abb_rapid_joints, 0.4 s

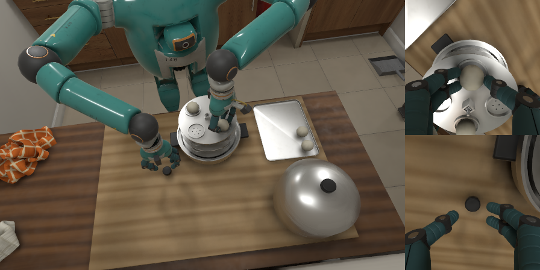R joints 107 54 -97 86 103 -71 -39, 542 -170 82, 0 0 -100, 0 100 0, 41, tips 0 -30 146, 12 29 147, -12 28 147. L joints 116 43 -87 85 -73 84 15, 507 44 182, 0 0 -100, 64 -77 0, 32, tips 0 25 146, 12 -25 147, -12 -23 146. Torso joints 457. Base. Camera 887 -83 805, -50 8 -86, 27 96 -7
T_ROB_R: MoveAbsJ [107.1,53.8,-97.2,85.9,103.0,-71.4,-38.7], vmax, fine, tool0;
T_ROB_R: g_MoveTo 41.0;
T_ROB_R: Set_thumb [0.0,-29.6,145.9];
T_ROB_R: Set_index [11.5,28.8,147.0];
T_ROB_R: Set_middle [-11.5,28.3,146.5];
T_ROB_L: MoveAbsJ [115.9,42.5,-87.3,85.2,-73.2,83.5,15.2], vmax, fine, tool0;
T_ROB_L: g_MoveTo 31.7;
T_ROB_L: Set_thumb [0.0,24.7,145.9];
T_ROB_L: Set_index [11.5,-24.9,146.9];
T_ROB_L: Set_middle [-11.5,-23.3,146.4];
Set_torso [457.0];
Set_base [0.0,0.0,0.0];

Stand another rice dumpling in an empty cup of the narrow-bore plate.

T_ROB_R: Set_thumb [0.0,-29.3,145.8];
T_ROB_R: Set_index [11.5,28.9,146.9];
T_ROB_R: Set_middle [-11.5,28.4,146.9];
T_ROB_L: MoveAbsJ [116.2,42.6,-87.1,85.2,-73.0,83.8,15.1], vmax, fine, tool0;
T_ROB_L: g_MoveTo 41.3;
T_ROB_L: Set_thumb [0.0,30.7,145.5];
T_ROB_L: Set_index [11.5,-29.7,146.5];
T_ROB_L: Set_middle [-11.5,-29.8,146.4];
